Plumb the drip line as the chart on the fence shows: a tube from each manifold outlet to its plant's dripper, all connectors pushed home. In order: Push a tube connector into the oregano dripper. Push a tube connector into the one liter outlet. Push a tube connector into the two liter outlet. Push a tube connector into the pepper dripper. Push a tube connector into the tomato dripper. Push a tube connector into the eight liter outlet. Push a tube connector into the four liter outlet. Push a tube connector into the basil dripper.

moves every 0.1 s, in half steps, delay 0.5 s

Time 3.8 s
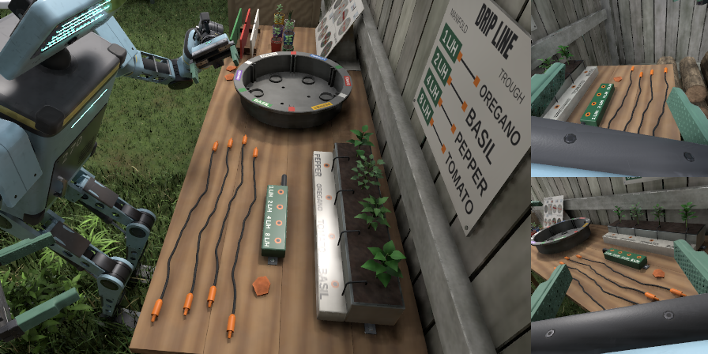C544 R429613325578507562562501422110e344668318 L470614474518508402408537486110e421666563

hold
B501498501
B503492504
B505484509
B507477513
B510472515
B511469516
B511468517
B511469517
B510473515
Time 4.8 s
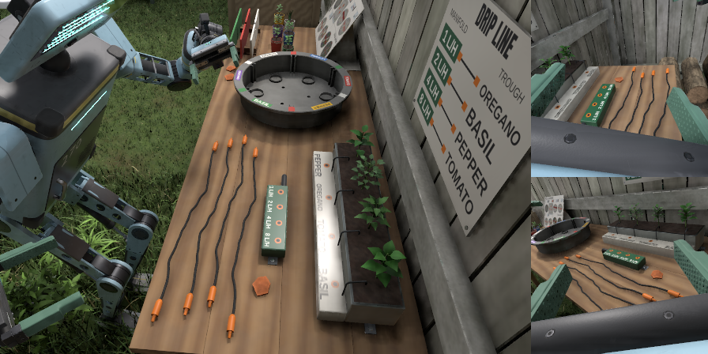C544 R433613321577507564564501423110e348668311 L470614471520508402408537484110e419666559

B507478512
B505485509
B502492505
hold
hold
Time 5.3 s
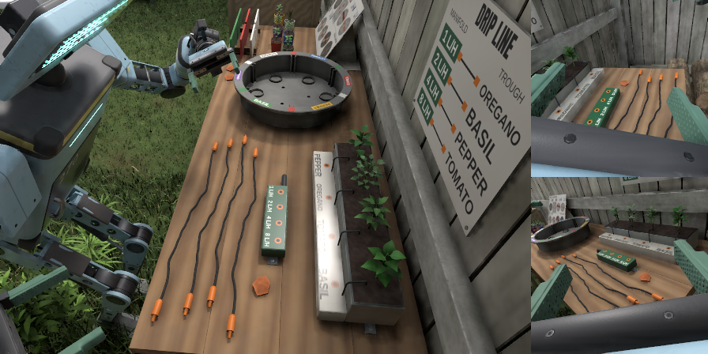C544 R443613310573507568568501427110e358668297 L472613461525508404409537479110e417666548

hold
hold
hold
hold
hold
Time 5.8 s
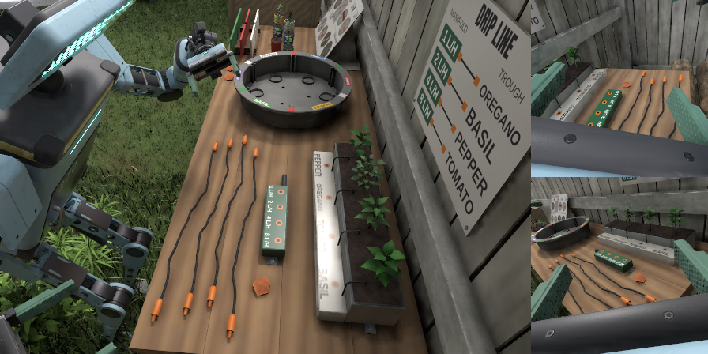C544 R447613306571507570570501428110e363668290 L472613458527508404410537477110e415666543

R525506502498500500493 L504510499511498502496
R555512505495498503481 L510520498522498505489
R583522511487498505500 L516530498532498507500
R599530518481496509485 L518538498541496507491
R598536524474494512500 L518540500543496508500
R590540526468494514500 L516538500541496507500
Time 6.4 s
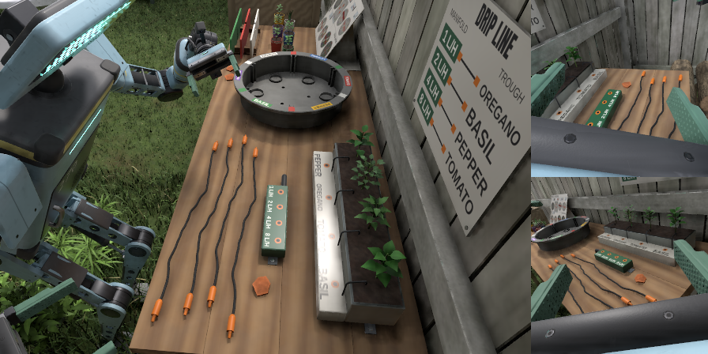C544 R447613306572507570570501428110e363667290 L472614458527508404410537477110e415664543

R576540525466494514489e525392459 L515534503536496506492
R549530517474496512500e516410472 L511524502528496506500
R525518510481498509500e506428482 L506516501519496504500
R516514508485498506500e503432487 L504512501515498503500
R514516507485498506500e504444491 L504512501513500503500
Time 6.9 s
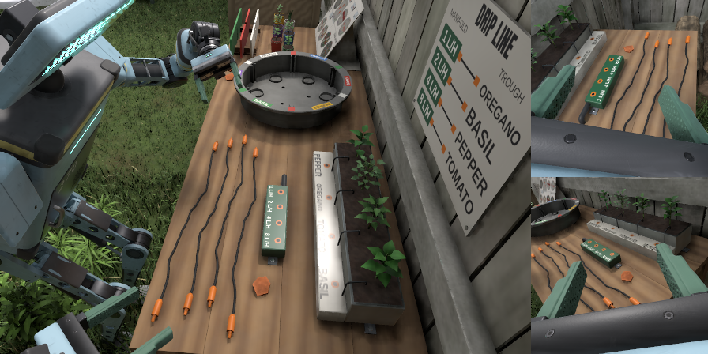C544 R470620311567524570573495432076e373650280 L477623458529541413408537487090e422651547

R514516505485498508500e520490499 L506512501513500503500
R516514508487498507500e541524507 L506512501515498503500
R517514510487498505500e543526508 L506512501515498503500
R517518512480496509492e545520510 L508518500519498504491
R519528518468494514500e570528518 L511528502528496506500
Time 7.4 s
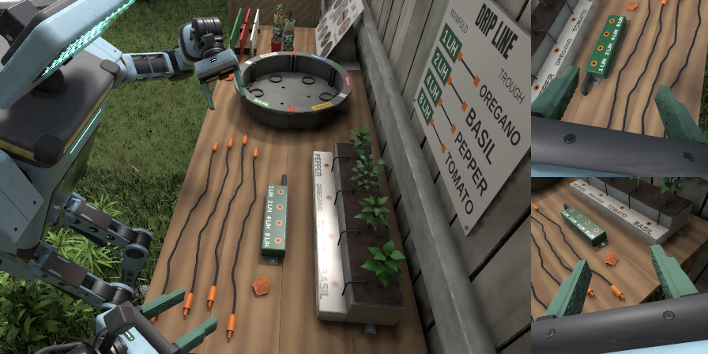C544 R480626314562543566576488436065e375632275 L479628458529558424407536492082e427646546

R523534525459492518494e588528526 L515534503539496507484
R519544528452490522500e591514530 L519542504547496507500
R513544530446490525495 L522546505551496508492
R507544529442488526500 L520548508556494509500e548446460
R503542530442488526495 L520548508558494511491e543426465
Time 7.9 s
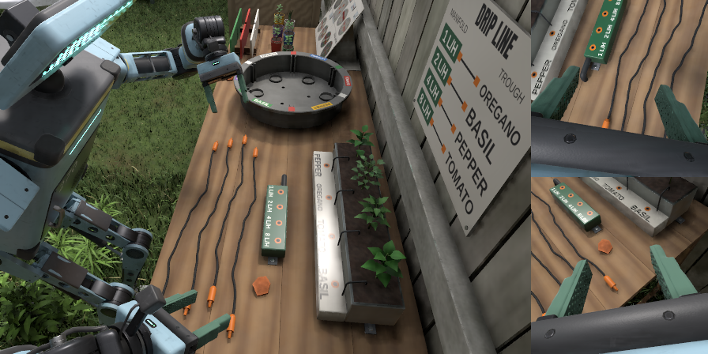C544 R485631317555559559579484442057e389636278 L481632458528571436406534497074e434642542

R499542529442488526500e569468533 L521546509556494509500e538422462
R499542529442488526496e563452530 L520546508556494509493e538426452
R499544529442488526500e562448535 L521548509556494509500e538430442
R499546529442488526496e564450544 L522548507556494509493e537434432
R501550529444488526500e563454551 L522548507554494510500e533446422
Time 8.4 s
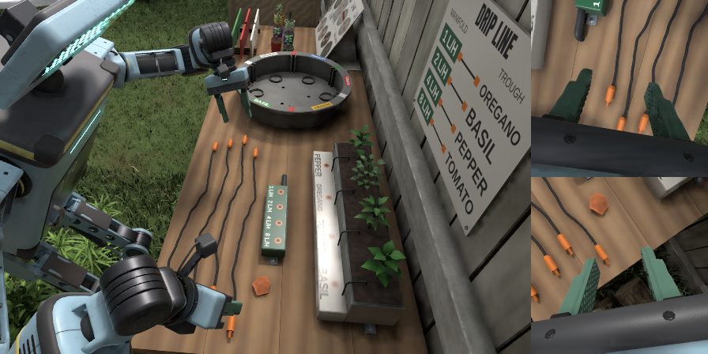C544 R488642324537587532588479457046e408636284 L486643460524593471404526505057e444634534

R501552531446490525500e563460559 L520548508551494508500e532458416
R501554531450490524500e561464566 L518548506547496507497e528472417
R501556531456490521500e555470569 L515546505541496507500e523486423
R502554526465492517500e546478563 L515540503532496507500e514492431
R501548520476494512497e532488550 L511534502524498505500e512494446
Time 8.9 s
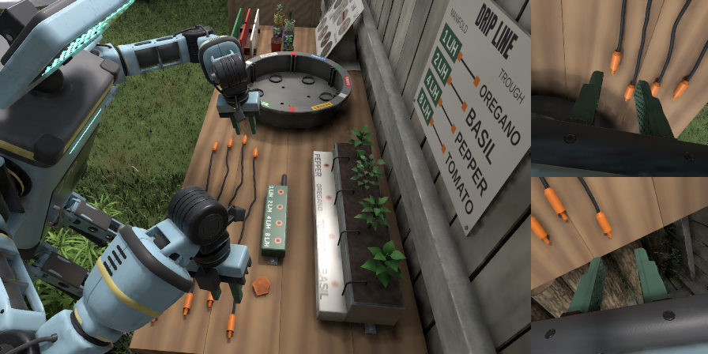C544 R488654333511597479597485480033e429623297 L492657462514595527401512510034e456612516

R501532512485496508500e520492534 L506522499515500501500e508494463
L502510500e502494483
L500502500500500500500e500496498
R498500500
hold
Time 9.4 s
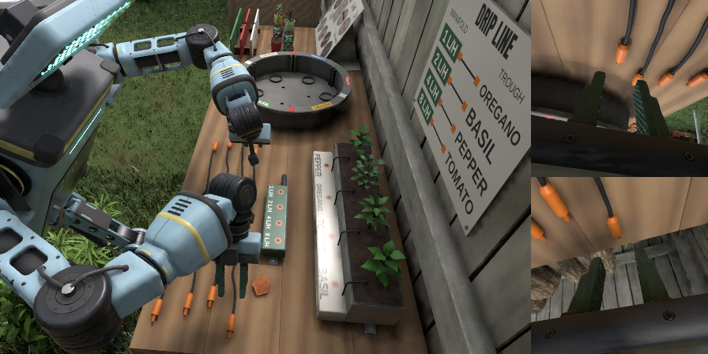C544 R489668340497582442600498492033e442616314 L497669464505579561400501508031e461608496

hold
hold
R499512488e497492497 L498514511e501496506
R497524478500502500500e494488491 L499526521e500492510
R495532472e493488489 L499532529e497498513
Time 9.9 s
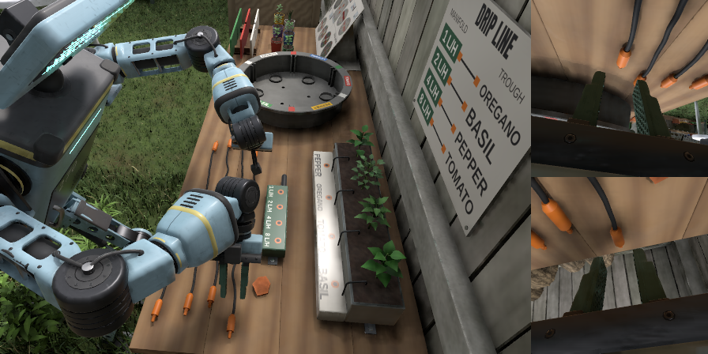C544 R489671342496579439600500493030e443616316 L497671464505577564400500508031e461607494

R496534474e494488491 L498534527500498500500
R498534474e494490491 L498538527
R496536476e497490497 L500538525
R498530482 L500532518
R500520490 L501522512
R499514494 L499514506
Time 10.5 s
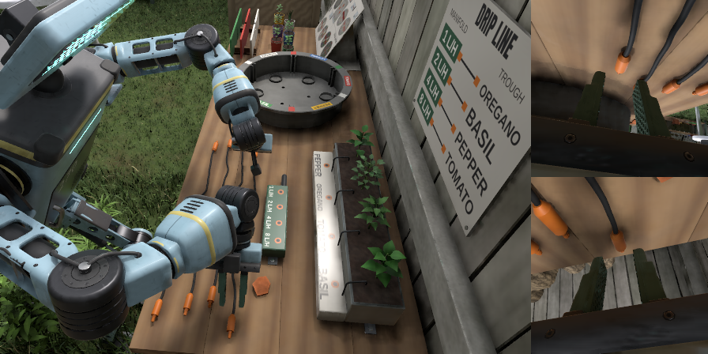C544 R488676337495579439600500492030e442613314 L497676468505577564400500508031e461607497

hold
hold
R500500500500500500470 L500500500500500500469
hold
hold
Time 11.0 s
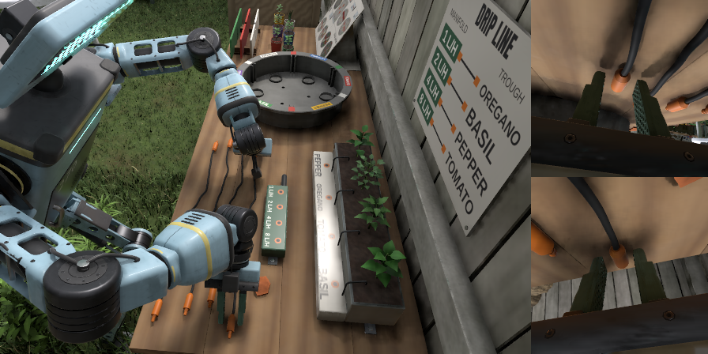C544 R488684332495579439600500493030e441613313 L497685473504577564400500507031e461611499

hold
hold
hold
hold
hold
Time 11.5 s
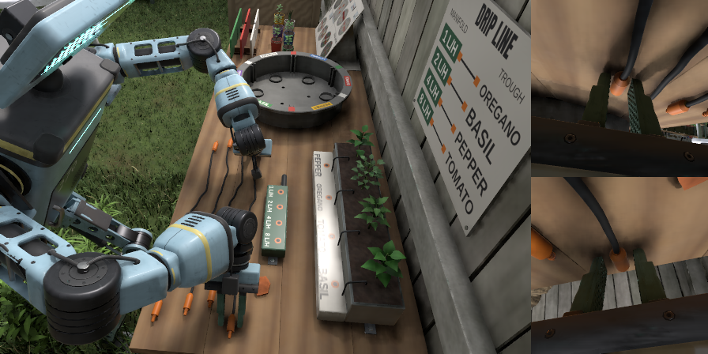C544 R488684332496579439600500493030e441613313 L497685473504577564400500507015e461611499

hold
hold
R503478514505506495500 L505478495493496497500
R505458532514510489500 L513454487484494494500
R511444555524516482500 L523440476471488490500
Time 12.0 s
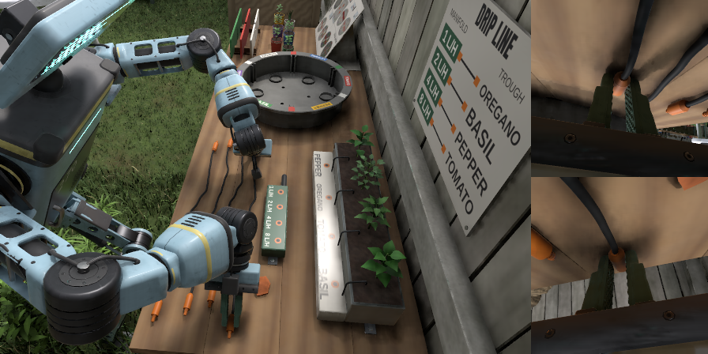C544 R488684332496579439600500493015e441613313 L497685473504577564400500507014e461611499

R514446575533522476500 L533438467460484487500
R519450590541526472500 L542442459451480485500
R522456600542528469500 L547448454449480483500
R523462606544530467500e503488505 L552456451446480482500
R524468607545530467500 L553462448446478480500
R523472606546530469500 L552468451446478482500
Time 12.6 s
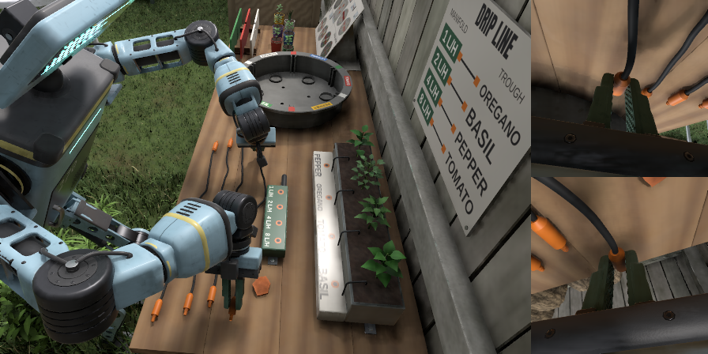C544 R490674343500588453597489480015e440609312 L502673468505587548400507498014e459605504

R525474607546530469500 L554468450444478482500
R527478607544530467500 L557472447444478482500
R527478607544530467500 L561472444446478480500
R531480606545530467500 L564476440446480480500
R535482605545530467500e517520529 L571478434446480480500e503530497
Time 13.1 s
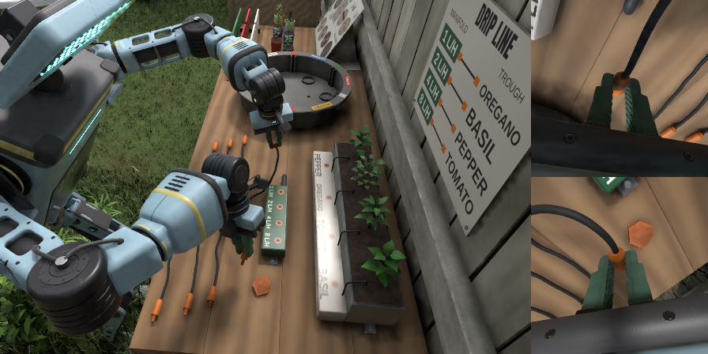C544 R495664368518597485584477451015e441607313 L514663457514599508405516475014e457605510

R541490603544528467500e522526540 L578484424446480482500e512534474
R548494598544528467500e523538546 L583490417451480483500
R553506586538526470500e522548550 L577502418460484487500
R554514569531522476500e521550553 L563508429473488490500
R546520547521514483500e514540542 L547514448484492494500
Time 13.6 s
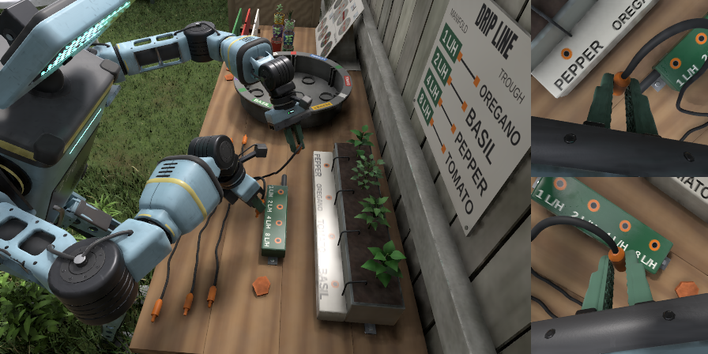C544 R504658399550585516556483419015e445612320 L532654440535585462416511447014e457612514

R535522525512508489500 L530514464493496496500
R520512508 L515506478
R506508501
hold
hold
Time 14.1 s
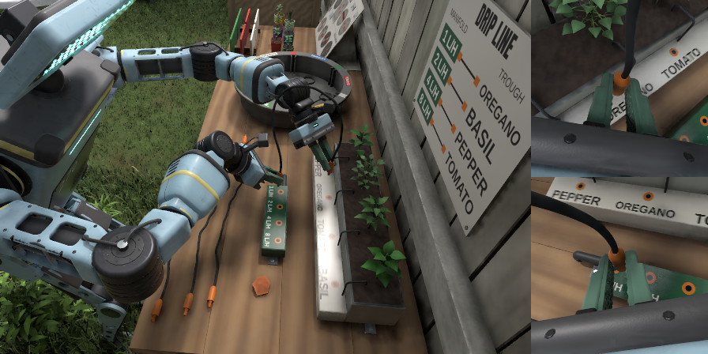C544 R517660420572564527536499407015e451623332 L550654421549566443424500435014e462621498

hold
hold
R500500500
hold
hold
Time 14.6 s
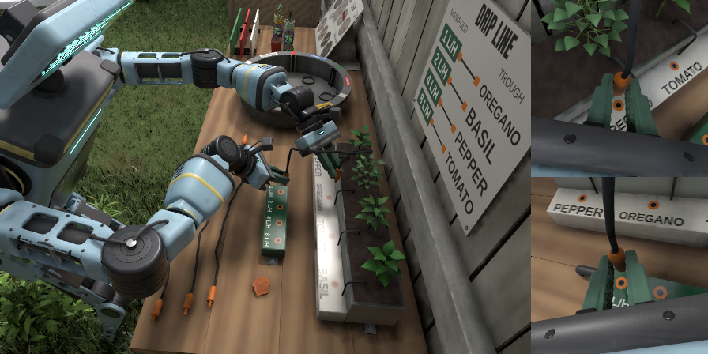C544 R520662421574562527534500406015e451625334 L552655419550565443425500434014e462622495

hold
R493510506 L492518494
R486522511 L485536489
R486530510 L486552491
R491532506 L493552496
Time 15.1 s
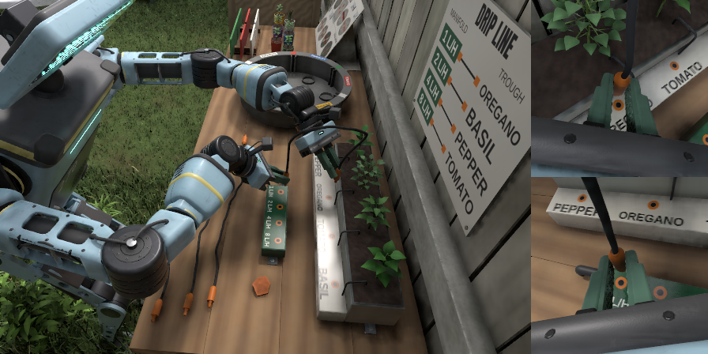C544 R520662421574562527534500406015e451625334 L552655419550565443425500434014e462622495

R497528503 L498542499
R500524500 L500528500
R500520498 L500520500
R500520500 L498520500
R500522500 L500520500
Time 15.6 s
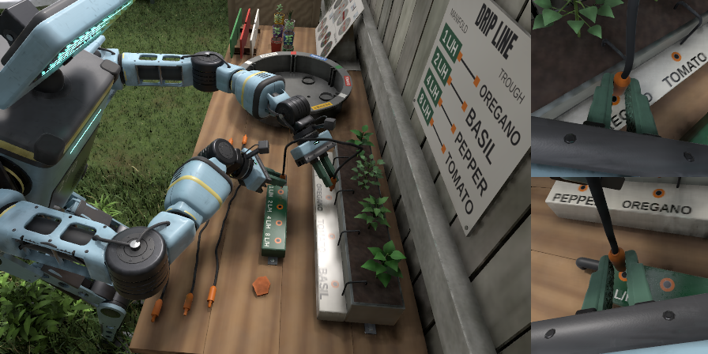C544 R517666423574562527534500406015e451627335 L550663417550565443425500434014e462625496

R500528500 L500530500500500500500
R500532500 L500534500
R500536500e499510504 L500536500
R500538500 L502538500
R500530500
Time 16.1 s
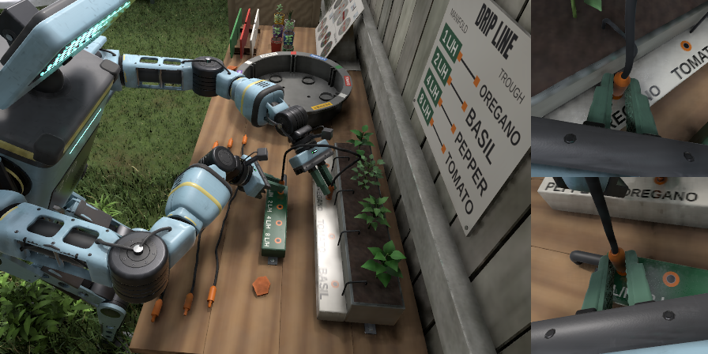C544 R517672423574561527534500406015e451632335 L550670417551564442425501434014e461630495

R500522500 L502520500
R500512500 L500512500
R500504500 L500504500
R500498500 L500498500
L502496500
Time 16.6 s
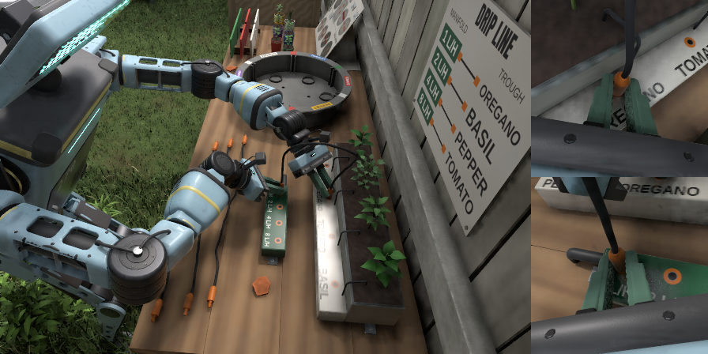C544 R517674423576559527534500406015e450633335 L550672417552562441425501434014e461632495

hold
hold
L500496500
R500496500
hold
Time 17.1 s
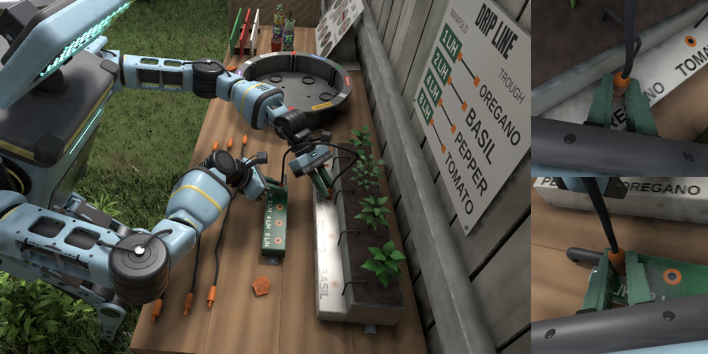C544 R517674423574561527535500406015e451633335 L550672417550564442425500434014e461631495

hold
R498496500500500500516 L500498500500500498516
R496496499 L499496502
R480486494 L484490518
R461478485498500500500 L472478539
R441462477493496506500e494466465 L452466557502502501500
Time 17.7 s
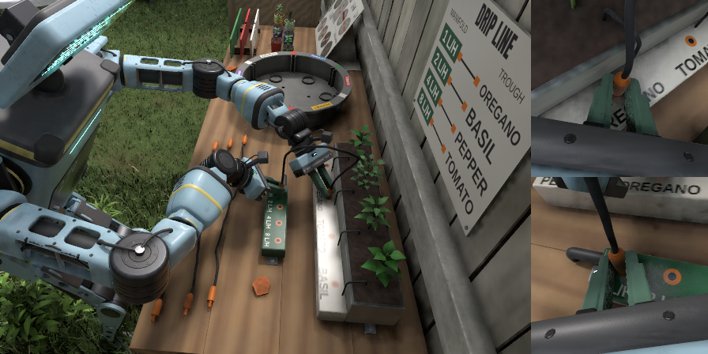C544 R517674423574562527534500406015e451632336 L550672417550565443425500434014e461630495

R427458468486490511500e493448461 L437456573505502503500
R434468454474482519500 L426452586505504503500
R445486441461476528500 L417454592507506504500e450462609
R456498434456472533500 L412460597518508506500
R463502433457472535500 L410468597529514510500
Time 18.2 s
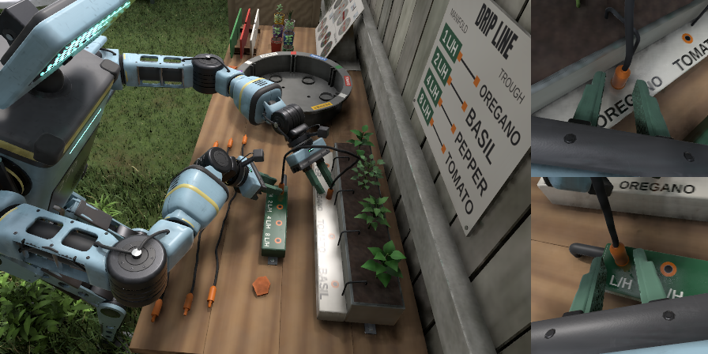C544 R513671421574562527535500406031e450631333 L547669420551564442425501434030e460628502

R468504434457472535500 L414486588541520515500
R469504431456472533500 L419498581550524519500
R469506429456472533500 L429508566556528520500
R471504429457470535500 L440514558558528521500
R473504428457470535500e501488504 L448518547558528521500e516462474
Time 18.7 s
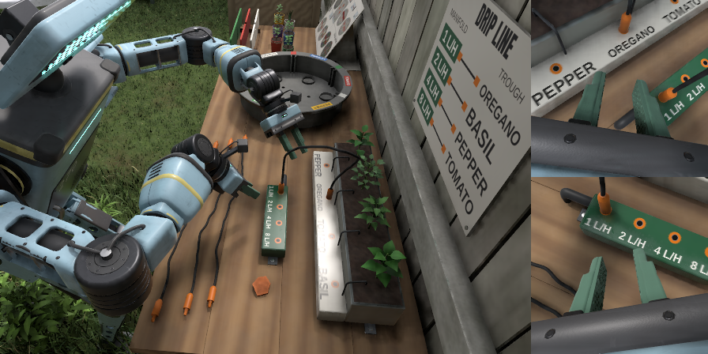C544 R497664409556580520551485416031e447616323 L527657443547570446422504437030e449619529

R473504428456472533500e502480510 L453520544558528521500
R471506429456472533500e503478512 L456522541556528520500e513476476
R473506428458472533500 L457524543556526520500e522484464
R472512426458472533500e501482512 L457530543558526519500e525488459
R474512426458474531500e501460520 L458530541556526518500e521486460
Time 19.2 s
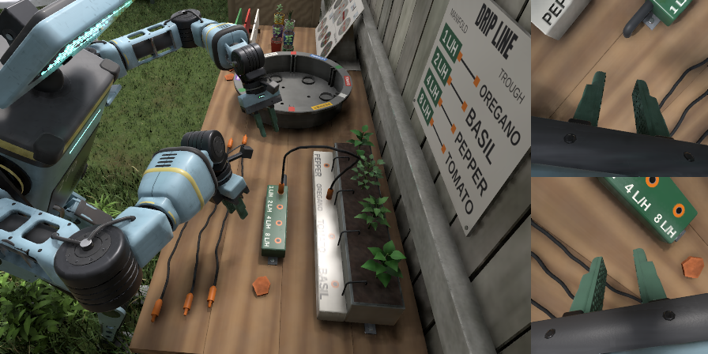C544 R489664391527596496577476441031e446608321 L507656463527593474410515459030e443610536

R476516432463476527500e499462521 L460538538551524517500e521500468
R482514443470480521500e501480514 L467536535543520515500e519502467
R485520456477486518500 L475540524531514511500e515508476
R488518468484490512500 L483534516522510507500e511512485
R494512483491494506500 L490520509
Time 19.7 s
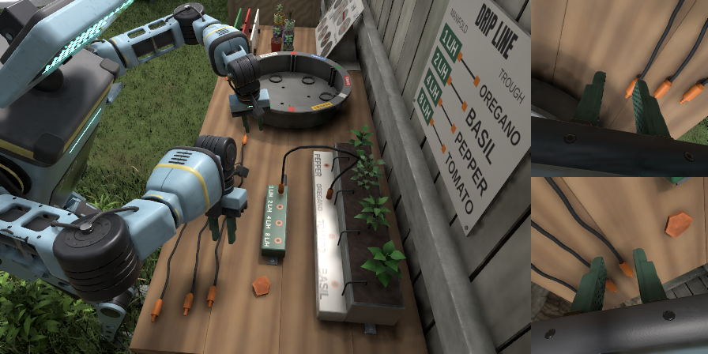C544 R481667369501591459596487474031e446601325 L494663476509597525401511493030e449603526

hold
hold
R500500500 L500500500500500500500
L500500500
hold
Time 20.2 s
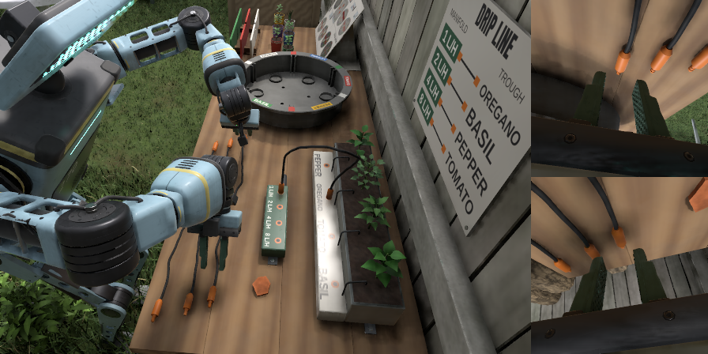C544 R476671357494580440599499490031e446599326 L487672483505586551400500509030e452605521

hold
R500502500
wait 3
R499516488 L500518510
R498532476 L501534520502498500500
R499544469 L501544522
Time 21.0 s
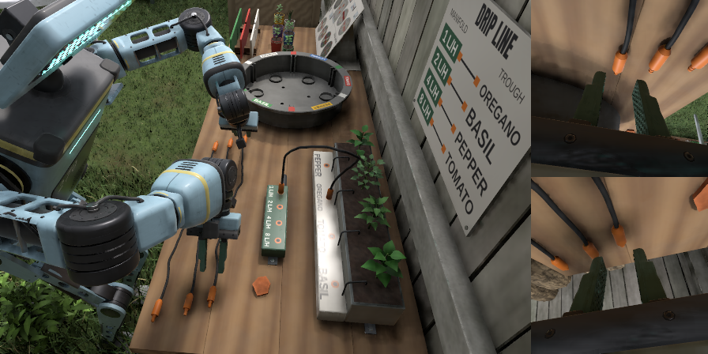C544 R476671357495579439600500491031e446599327 L487673483505585552400500510030e453605521

R499544471 L503544522
R498540476 L502540518
R498530484 L501530514
R498518492 L500516508
hold
hold
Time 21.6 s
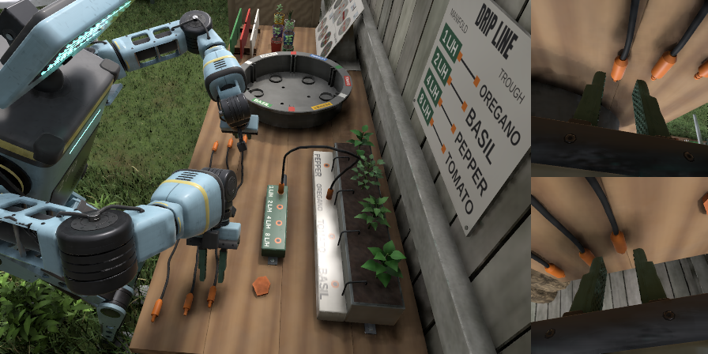C544 R476677353495579439600500491031e446602324 L487678486505585553400500509030e452608523

R502498500500500500470 L500500498500500500470
R502500500
hold
hold
hold
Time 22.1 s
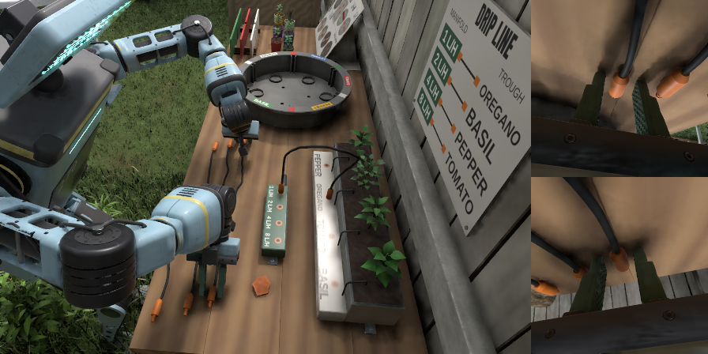C544 R476684349495579439600500491031e446606322 L487685489505585553400500509030e452611524

hold
R501478504503502497500 L503476497495496497500
R506452509509506494500 L509450494490492494500
R513428520517512486500 L520422487481488490500
R518416531526518479500 L528410481470482485500
R524418540535524475500e473458472 L541410474460476479500e473466527
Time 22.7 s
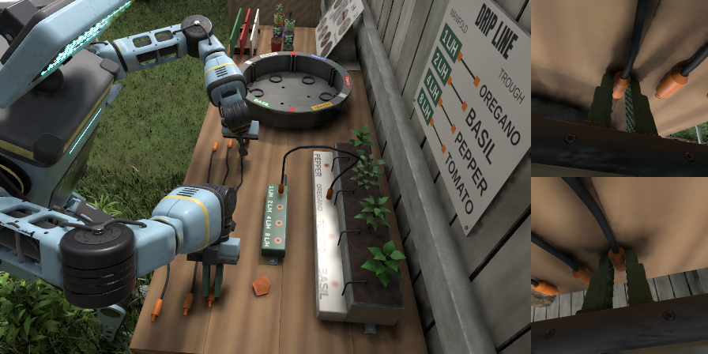C544 R476684349494579439600500491015e446606322 L487685489505585553400500509014e452611524

R531424546540528470500 L548416470455472476500e475472526
R534436549542528467500 L552428467453470476500e479484524
R534448549542528467500 L554440467453470474500
R537456551542528469500 L556450468453470474500
R537460551542528469500 L556454468452472472500
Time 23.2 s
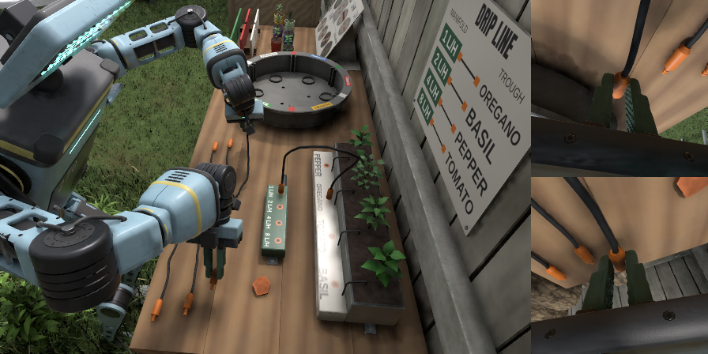C544 R480666355500589455596488477015e440597316 L493666485509593534401512493014e447604530

R539464550544528467500 L558458468450470473500
R537470551542528467500 L560462465453470474500
R541476550542528467500 L563466464453470474500
R543480549544528467500 L567474463452472472500
R547490550544528467500e500520492 L575484462452470472500e504524501
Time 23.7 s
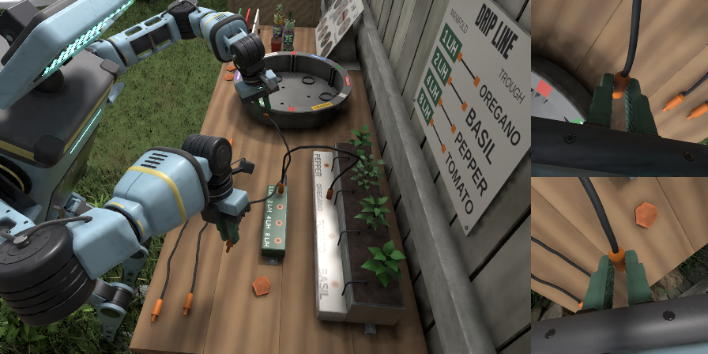C544 R488653367518597486583477448015e436594311 L506651477525597501411524462014e443602534

R551502550542528467500e508526498 L582496458452470472500e515528492
R559524550542526467500e518542508 L593516451455472474500e525538476
R563544549540526470500 L599538450460476477500e537550458
R557562540529520477500 L588552454469482483500e538552452
R546566528519512483500 L569554463481488488500e532544453
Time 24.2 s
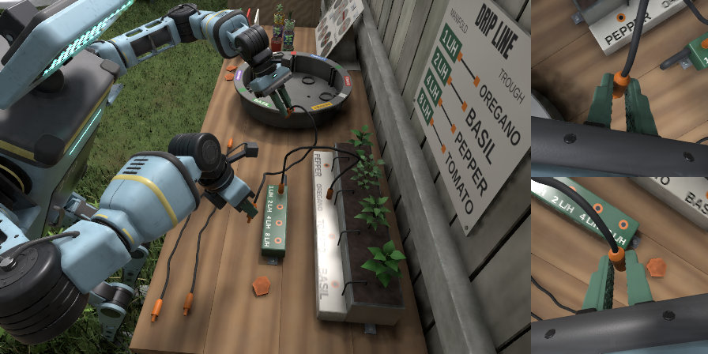C544 R501646382550585516555483419015e434598306 L526642467554578470434517427014e442608537

R533556517512506491500 L547546474490494492500
R520542508505504495500 L531538482495496495500
R511520502501502498500 L516518490
hold
hold
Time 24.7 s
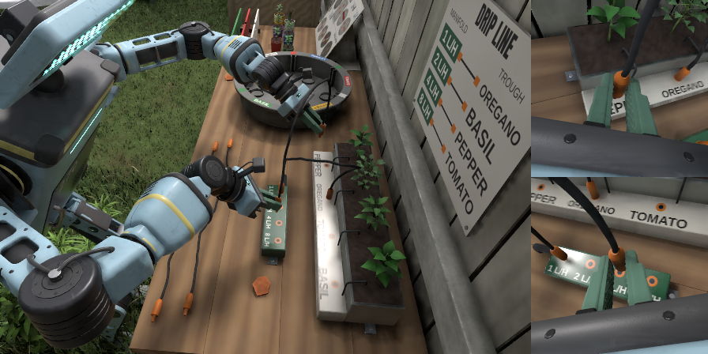C544 R514655392571565526537497407015e439609309 L547649456572557460451502413014e449617530

hold
hold
hold
hold
hold
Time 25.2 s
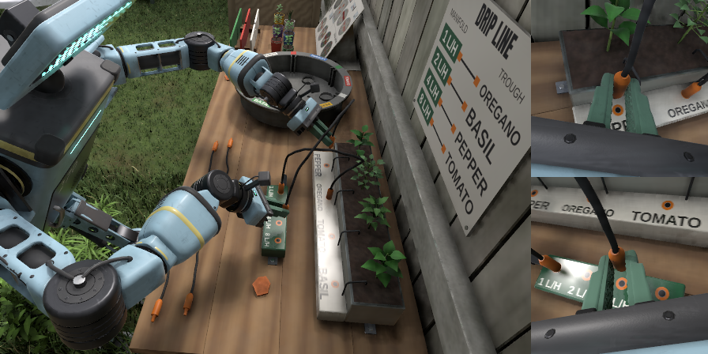C544 R518663394574562527534500406015e441617312 L553655453575553460453500412014e453622523

R493508504 L498516490
R483518508 L496534482
R485526508 L496550482
R491528504 L497552488
R497526503 L499544494
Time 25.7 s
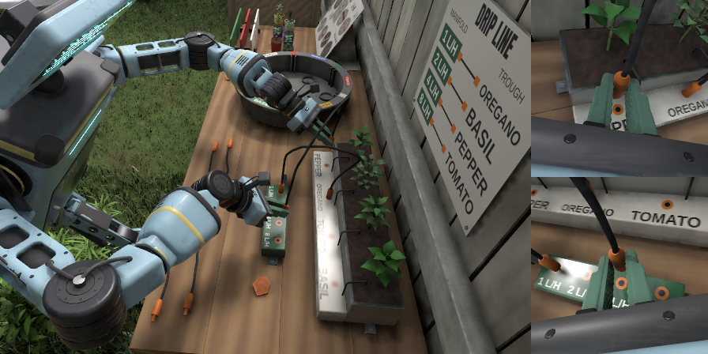C544 R518663394574562527534500406015e441617312 L553655453575553460453500412014e453622523

R498520500 L500528498
R500516500e500504502 L500518500
R500520500e500508502 L498520500
R500524500e500512502 L498522500
R500530500e500516502 L500530500
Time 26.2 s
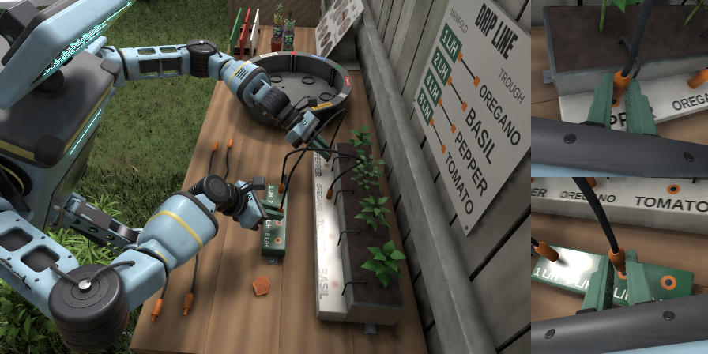C544 R515669395574562527534500406015e441622312 L552667449575553460453500412014e453629521

R500532500e500514502 L500534500
R500538500 L500536500
R500538500 L500538500
R500530500 L500530500
R500522500 L500522500
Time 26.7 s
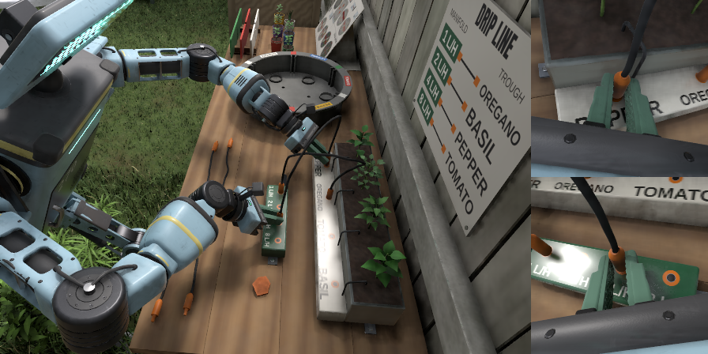C544 R515672395575561527534500406015e441623312 L552670449575552460453500412014e453631521

R500512500 L500512500
R500506500 L500504500
R500498500 L500498500
hold
Le502488500
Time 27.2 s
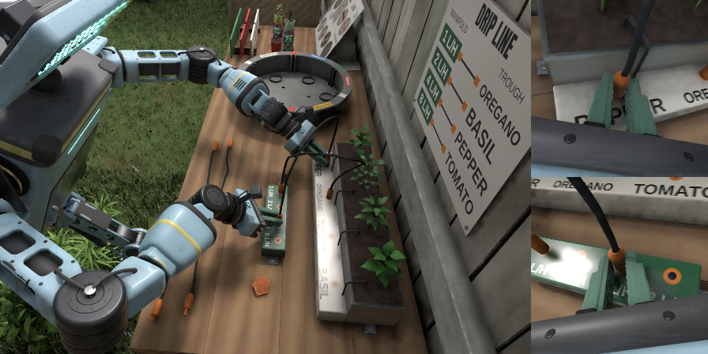C544 R515674395576559527534500406015e441625312 L552672449576550460453500412014e453633520

L500496500
hold
R500498500500500500516 L500498500500500500516
hold
R498498499 L497498503
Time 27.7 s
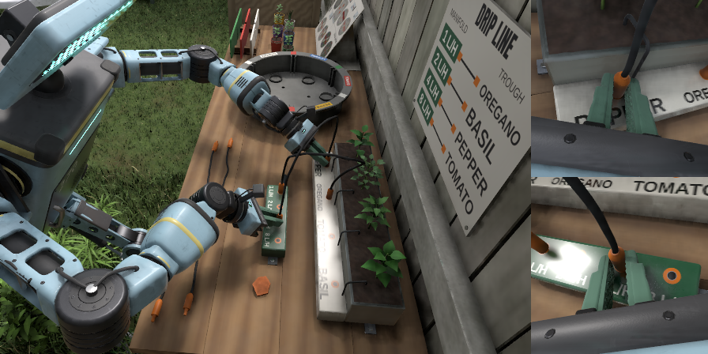C544 R515674395574562527534500406015e441624312 L552672449575553460453500412014e453631521

R482490494 L482490510
R462476486498500500500e487478479 L462476521502502501500
R439460477491496506500 L439460531512506505500
R425456471484490512500 L422454537521512509500
R428468464474482521500 L418468534533518517500
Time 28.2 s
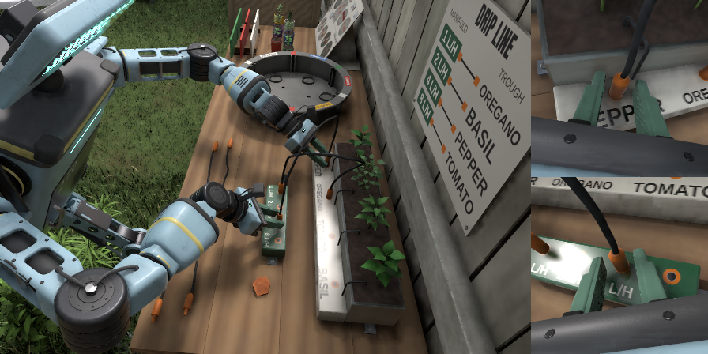C544 R515673395574562527534500406031e441624312 L552671449575553460453500412030e453631521

R437486460464476529500 L418488528543524525500
R447496459456472533500 L421500521548528530500e495440505
R453502460456472533500 L423504520550530529500
R455504459457472535500 L425504520550530529500
R455506457455472535500 L425506522552528529500
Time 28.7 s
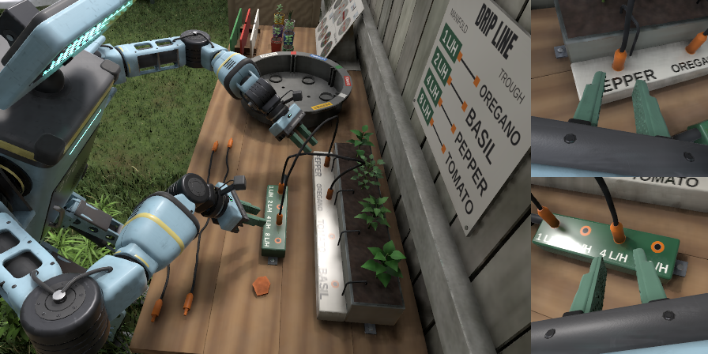C544 R501665390569568525539495408031e437617306 L538663456570561462448507415030e447625531

R457502459455470535500e510464524 L427504521552528529500
R459502458457472535500e510464526 L427506523552530529500
R461502456456472533500 L427506523550530529500
R461504456456472533500 L429506523550528529500
R461506456456472533500 L429508523552528527500
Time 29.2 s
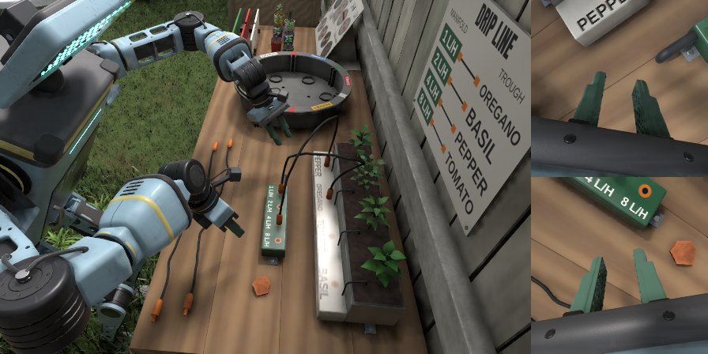C544 R487665378538592505567477429031e434601306 L515662463542589484423525441030e446609533

R460508454456472533500 L427510523552528527500e519478458
R460508454456472533500 L427516523550528527500e518478457
R463510455458474531500 L429518523550526527500e519488458
R466516461463478527500 L435524522545524524500e518490457
R471520464469480524500 L443528518538520522500e516484455
